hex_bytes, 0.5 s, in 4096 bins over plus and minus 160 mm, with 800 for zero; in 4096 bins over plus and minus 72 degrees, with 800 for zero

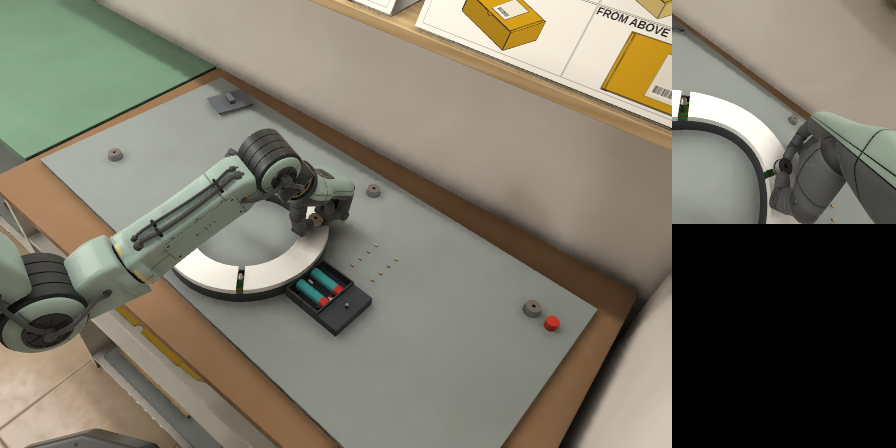R 1 702 677, 0 100 0, 68 0 73, 10, tips 22 35 129, 23 76 131, 8 53 77, -13 50 69. Base. Camera 1510, 4 72 69, 100 -5 0

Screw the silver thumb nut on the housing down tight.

8007E2801806800C09FFF80080080080080080080080C7F18008187F9800800800
